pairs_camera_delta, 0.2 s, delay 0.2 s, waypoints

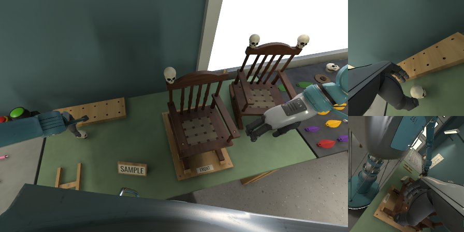R 259 54 462, 1 55 84, -100 7 -4, 53, tips 15 13 124, 24 80 126, 6 80 125. L -427 57 704, 1 55 83, 63 64 -43, 56, tips 15 -12 124, 24 -82 126, 7 -83 126. Base. Camera 1459, 0 -55 -84

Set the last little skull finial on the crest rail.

R: position x=+0 y=+0 z=+0 rotation rx=-0.2 ry=-0.6 rz=-0.4 grip=+1 thumb thumb_x=+0 thumb_y=+0 thumb_z=+0 index index_x=+1 index_y=+0 index_z=+0 middle middle_x=+0 middle_y=+0 middle_z=+0 | L: position x=+0 y=+22 z=+35 rotation rx=+0.0 ry=-0.4 rz=+0.3 grip=+1 thumb thumb_x=+0 thumb_y=+0 thumb_z=+0 index index_x=+0 index_y=+0 index_z=+0 middle middle_x=+0 middle_y=+0 middle_z=+0 | base forward=+0 left=+0 turn_left=+0.0
